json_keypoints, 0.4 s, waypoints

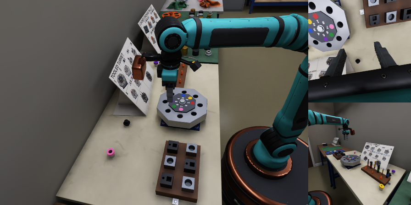R 629 181 1108, 0 0 -100, -2 100 0, 62. Camera 557 710 1573, 19 -70 -69, -98 -19 -7
{"arm": {"points": [629.3, 180.9, 1227.9, 630.0, 139.9, 1108.0, 628.2, 221.6, 1107.8]}}

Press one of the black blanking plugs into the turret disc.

{"arm": {"points": [748.2, 156.1, 1136.0, 755.4, 124.4, 1016.4, 726.5, 179.4, 1016.2]}}
